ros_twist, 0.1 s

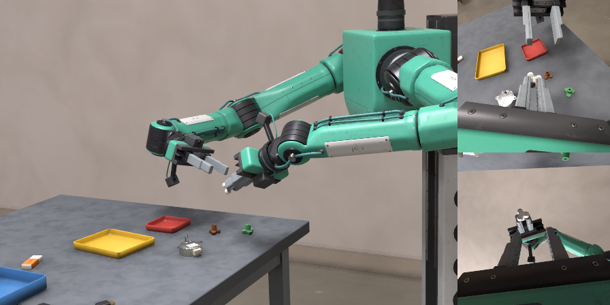R 557 278 1008, -59 77 -25, -73 -64 -25, 42. L 523 363 989, 59 -62 -53, -81 -47 -35, 11. Camera 657 1970 1381, -8 -98 -19, -100 9 -5

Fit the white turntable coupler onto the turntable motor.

right_twist: {linear: {x: 0.004, y: 0.117, z: -0.048}, angular: {x: 0.32, y: 0.46, z: -0.25}}
right_gripper: {position: 0.042}
left_twist: {linear: {x: -0.005, y: 0.011, z: 0.049}, angular: {x: -0.24, y: -0.50, z: -0.34}}
left_gripper: {position: 0.000}
